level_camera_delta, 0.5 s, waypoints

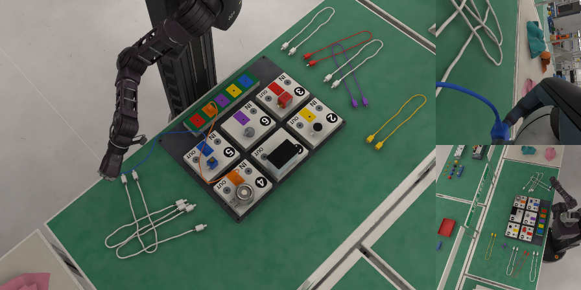R -441 1391 580, -57 82 0, -1 -1 -100, 5, tips 13 26 104, 13 49 105, 5 37 53, -8 34 48, -18 35 43. Base. Camera 1486, -5 90 44, 100 5 0

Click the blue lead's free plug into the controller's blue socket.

R501442500499514472495t501512496i502487495m500501499r499501499l500500500 B500500500
